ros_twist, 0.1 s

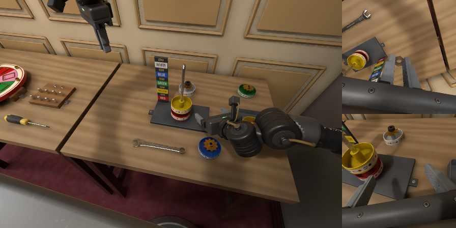R 544 -26 95, 76 40 -51, 48 -88 2, 96. L 538 344 317, 0 0 -100, 59 80 0, 16. Base. Head 15 50. Camera 125 20 567, 62 16 -77, 26 -97 0

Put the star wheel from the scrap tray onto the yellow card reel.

right_twist: {linear: {x: 0.040, y: -0.159, z: -0.026}, angular: {x: 0.05, y: -0.15, z: -0.57}}
right_gripper: {position: 0.092}
left_twist: {linear: {x: 0.000, y: 0.000, z: 0.000}, angular: {x: 0.00, y: 0.00, z: 0.00}}
left_gripper: {position: 0.000}
cmd_vel: {linear: {x: 0.000, y: 0.000}, angular: {z: 0.00}}
head: {pan: 0.00, tilt: 0.00}
